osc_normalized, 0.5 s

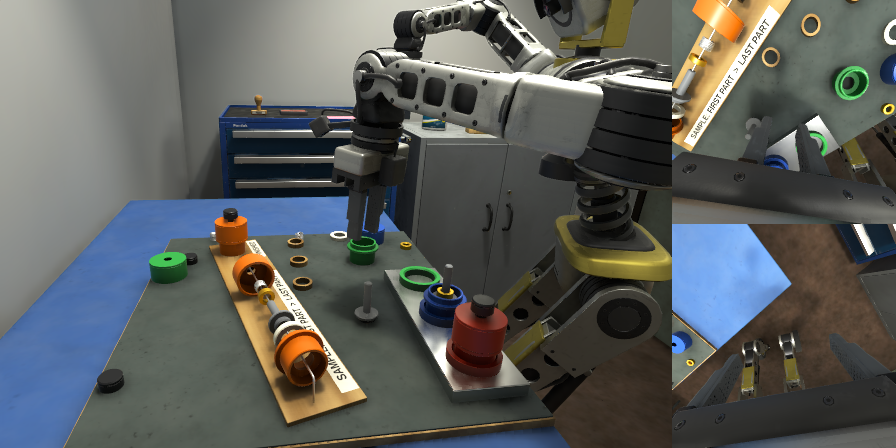R 391 -157 1045, 0 0 -100, 0 -100 0, 110. L 352 370 945, 8 -3 -100, -38 -92 0, 31. Base. Camera 218 941 1170, 28 -89 -35, -95 -30 3

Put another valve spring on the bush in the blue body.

[0.000, 0.000, 0.000, 0.000, 0.000, 0.000, -1.00, 0.731, -0.237, 0.133, -0.060, -0.119, 0.000, 0.43, 0.000, 0.000, 0.000]
